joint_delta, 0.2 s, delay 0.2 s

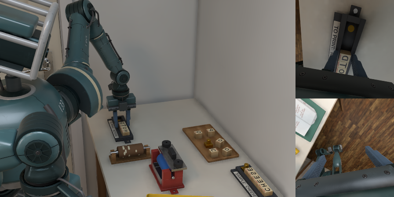R joints 151 58 -127 99 -59 103 -145, 396 -331 331, 0 0 -100, 0 -100 0, 110. L joints 30 139 -105 116 130 -26 76, 7 577 31, 1 1 -100, 75 66 1, 38. Torso joints 337. Base. Camera 744 -711 830, -39 82 -42, 90 43 0

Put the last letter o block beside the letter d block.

L491522522508512480499500 B500500500
